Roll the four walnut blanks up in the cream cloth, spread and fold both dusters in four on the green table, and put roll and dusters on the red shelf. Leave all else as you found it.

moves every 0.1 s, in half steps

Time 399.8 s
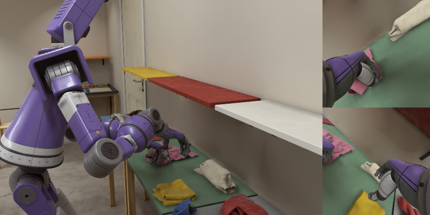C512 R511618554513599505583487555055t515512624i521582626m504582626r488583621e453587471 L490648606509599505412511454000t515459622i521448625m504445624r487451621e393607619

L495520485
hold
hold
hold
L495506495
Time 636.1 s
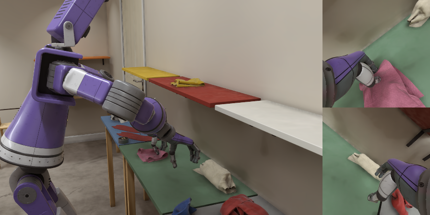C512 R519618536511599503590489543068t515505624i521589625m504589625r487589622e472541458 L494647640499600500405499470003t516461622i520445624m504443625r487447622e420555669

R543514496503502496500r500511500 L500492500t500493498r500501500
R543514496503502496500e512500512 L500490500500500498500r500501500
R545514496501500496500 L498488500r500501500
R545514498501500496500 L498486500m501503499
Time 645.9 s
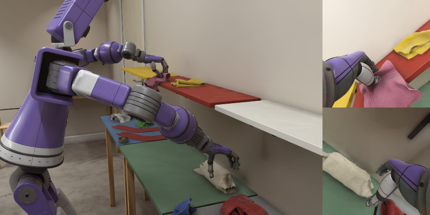C512 R556628538520598506590479537085t515497624i521596625m504597625r487597622e484547475 L501548667541590514411543484002t516461623i521445625m504445625r487450622e388525681

L538504513500500502500
L540502514500500502500
L541504512500498502500
L540504514
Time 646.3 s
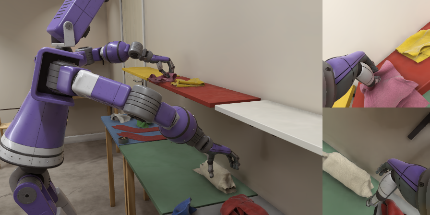C512 R556628538520598506590479537085t515497624i521596625m504597625r487597622e484547475 L510549670539591514410541483002t516461623i521445625m504445625r487450622e396523680

L540504514500498502500
L538504513498498502500
L539504511
L540504514500498500500
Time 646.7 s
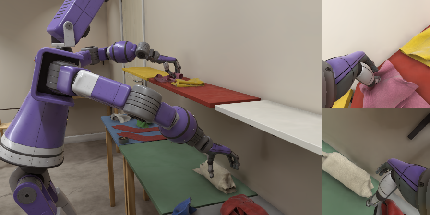C512 R556628538520598506590479537085t515497624i521596625m504597625r487597622e484547475 L519550673538591513410540482002t516461623i521445625m504445625r487450622e404522679

L538504513500498502500
L533502510e530490489
L523502508
L511502504
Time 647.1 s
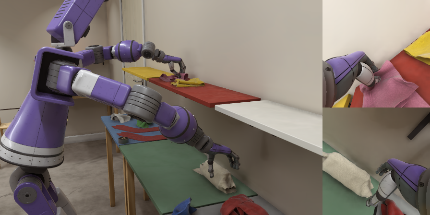C512 R556628538520598507590479537085t515497624i521596625m504597625r487597622e484547475 L524551675537592513410539481002t516461623i521445625m504445625r487450622e410520677

L504504503
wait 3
Lt500497499i500501499m500499500r500494500
L500500500t499509501i500491500m500490501r500486501
Lt499516502i500486500m500488500r500483500
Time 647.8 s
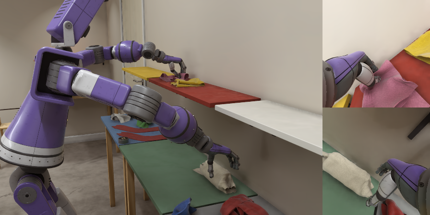C512 R556628538520598506590479537085t515497624i521596625m504597625r487597622e484547476 L525551676537592513410539481003t516461623i521444625m504443625r487447622e411521676

Lt499518501i500484500m500487500r500483500
Lt499515501i500490500m500491500r500489499
Lt500513500
Lt500512501
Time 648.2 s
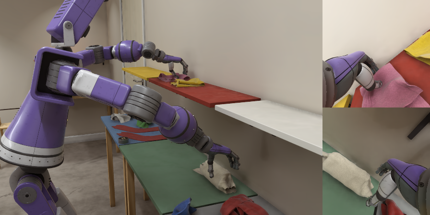C512 R556628538520598506590479537085t515497624i521596625m504597625r487597622e484547475 L525550675538592513410539481032t515475624i521428625m504429625r487428622e411520676

Lt500511501
Lt500510501
hold
Lt500509501
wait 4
Lt501508502
hold
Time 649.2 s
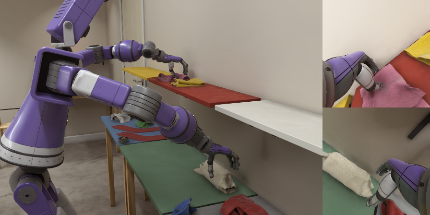C512 R556628538520598506590479537085t515497624i521596625m504597625r487597622e484547476 L525550675538592513410540481037t515479624i521428625m504428625r487427621e411520676

L502508502
L502508502t501508501
L502506500
L502504502
